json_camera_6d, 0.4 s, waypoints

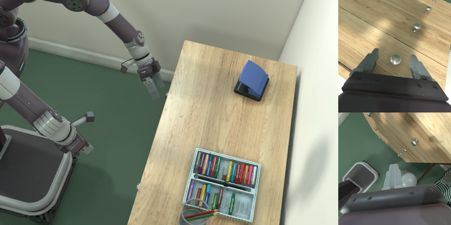R -254 112 1384, 32 39 86, 62 60 -50, 0. L -43 -86 1734, 39 83 41, 19 -51 84, 80. Camera 1490, 7 -54 -84
{"right": {"position": [-0.254, 0.112, 1.384], "rotation": [0.715, -0.697, 0.048, 0.621, 0.603, -0.501], "gripper": 0.000}, "left": {"position": [-0.043, -0.086, 1.734], "rotation": [-0.899, 0.252, 0.358, 0.193, -0.505, 0.841], "gripper": 0.080}}

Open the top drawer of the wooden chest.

{"right": {"position": [-0.224, 0.125, 1.364], "rotation": [0.895, -0.244, -0.374, 0.085, 0.915, -0.394], "gripper": 0.000}, "left": {"position": [-0.014, -0.060, 1.748], "rotation": [-0.894, 0.261, 0.364, 0.195, -0.505, 0.841], "gripper": 0.080}}
